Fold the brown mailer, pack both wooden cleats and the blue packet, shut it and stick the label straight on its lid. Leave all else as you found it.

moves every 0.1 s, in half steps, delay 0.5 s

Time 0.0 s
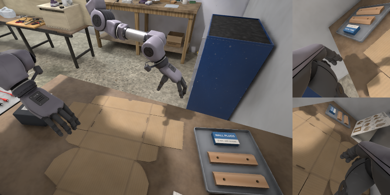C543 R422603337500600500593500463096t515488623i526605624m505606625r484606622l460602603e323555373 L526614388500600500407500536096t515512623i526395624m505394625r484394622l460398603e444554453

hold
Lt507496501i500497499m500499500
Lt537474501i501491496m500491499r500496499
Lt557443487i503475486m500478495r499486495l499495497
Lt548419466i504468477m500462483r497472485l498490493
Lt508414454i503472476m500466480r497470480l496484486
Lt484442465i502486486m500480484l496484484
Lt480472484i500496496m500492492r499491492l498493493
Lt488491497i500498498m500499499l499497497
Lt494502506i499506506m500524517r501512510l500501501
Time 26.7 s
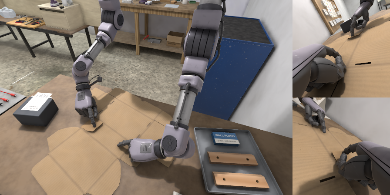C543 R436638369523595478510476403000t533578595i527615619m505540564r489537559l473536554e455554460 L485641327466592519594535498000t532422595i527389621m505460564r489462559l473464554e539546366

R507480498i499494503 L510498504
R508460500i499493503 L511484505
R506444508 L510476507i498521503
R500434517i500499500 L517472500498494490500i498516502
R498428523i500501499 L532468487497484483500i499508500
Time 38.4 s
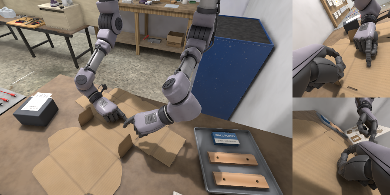C543 R463642366532592476571460443000t533579592i526610621m505540564r489537559l473536554e455554443 L493621343480597515598519511000t532422595i526391622m505460564r489462559l473464554e551555406

L560524599487530488500
L561524601487530488500
L545518577490524490500
L523510542
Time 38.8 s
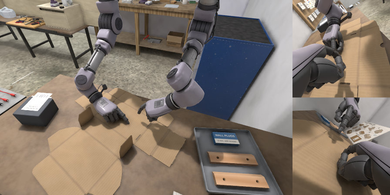C543 R463642366532592476571460443000t533579592i526610621m505540564r489537559l473536554e455554443 L507626362494599509599507487000t532422595i526390621m505460564r489462559l473464554e556552421

L503502508
hold
L497502503500500500500
hold
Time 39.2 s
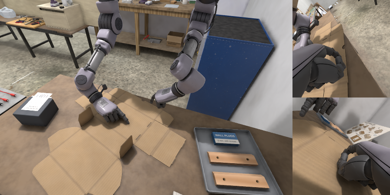C543 R463642366532592476571460443000t533579592i526610621m505540564r489537559l473536554e455554443 L520631382503600500594497466000t532422595i526390621m505460564r489462559l473464554e559546437

hold
Ri497469505 L497506500
L497514500
L496518499
L494518500
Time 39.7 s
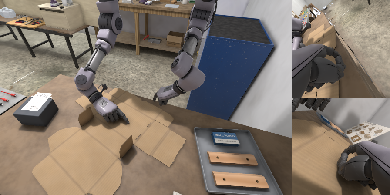C543 R463642366532592476571460443000t532579592i526610621m505540564r489537559l473536554e455554443 L522631384505600498593495464000t532422595i526390621m505460564r489462559l473464554e560544441

L490510493
L487504488
L483502483
L484500485
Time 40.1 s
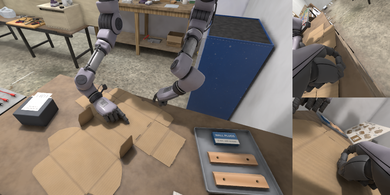C543 R463642366532592476571460443000t532579592i526610621m505540564r489537559l473536554e455554443 L522633384505600498593495464000t532422595i526390621m505460564r489462559l473464554e559545440

L484496485
Rt500493508 L487492485
Rt500493508 L488482489i500499500
R496528516 L488472489i500498500
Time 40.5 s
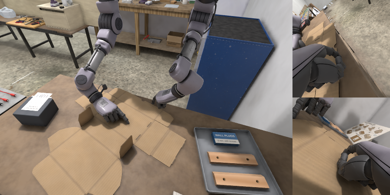C543 R463642366532592476571460443000t532579592i526610621m505540564r489537559l473536554e455554443 L520635382504600498593495464000t532422595i526390621m505460564r489462559l473464554e558546438

L487464485i500497499
L484460479
L478456471
L472458465i500496499
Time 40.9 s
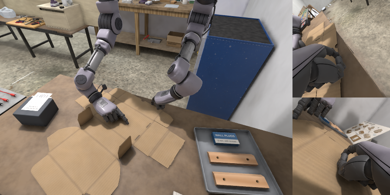C543 R463642365532592475571460442000t532579592i526610621m505540564r489537559l473536554e455554443 L519634381505600499592495461000t532422595i526392622m505460564r489462559l473464554e557547436

L468464461i501495498
Rt501493507 L470470462
L494476494492490509500
Ri497470505 L525486535489492517500
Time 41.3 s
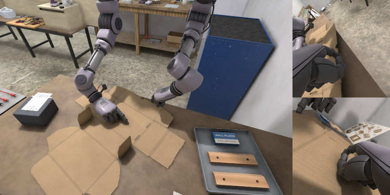C543 R463642365532592475571460442000t532579593i526610621m505540564r489537559l473536554e455554443 L518628380506600499592495461000t532422595i526392622m505460564r489462559l473464554e556547438

L542528560488496524500
L539570557488498530500i500501501
Rt500494507 L528594538485498533500i500502501
L514594517485498533500
